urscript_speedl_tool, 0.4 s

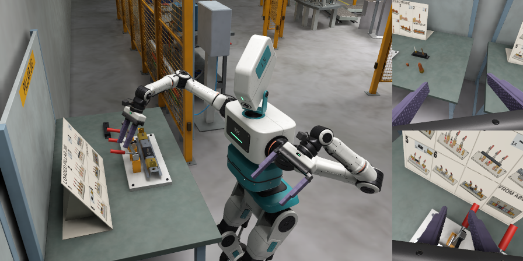R -342 914 1503, -39 87 -32, -63 0 77, 47. L 253 781 993, -71 60 -37, -57 -19 80, 128. Base. Camera 1130, 0 49 87, 100 -1 0

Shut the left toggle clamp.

speedl(in_tool([0.002, 0.089, 0.111, -0.42, -0.02, 0.76]), a=5) # right
rq_move(162) # right
speedl(in_tool([0.000, 0.000, 0.000, 0.00, 0.00, 0.00]), a=5) # left
rq_move(0) # left
set_base([0.000, 0.000, 0.000])
